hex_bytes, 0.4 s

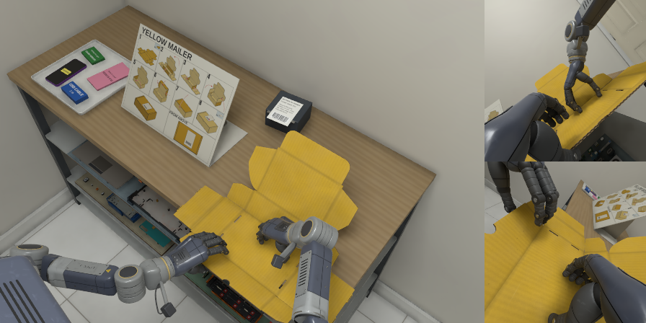R 85 1124 604, 0 100 1, -68 0 74, 65, tips 16 7 124, 21 87 126, 4 86 125, -13 87 122, -27 89 109. L -69 1099 563, 54 76 35, -64 64 -42, 51, tips 15 -12 125, 21 -78 125, 4 -78 125, -12 -78 122, -28 -80 109. Base. Camera 2011, 0 78 63, 100 0 0

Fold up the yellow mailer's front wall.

80080080080080080055880080080080080080080180580D80080080080080080073C53486D6B080181396F7FF7E67F4800800800800800800800800800800800800800800800
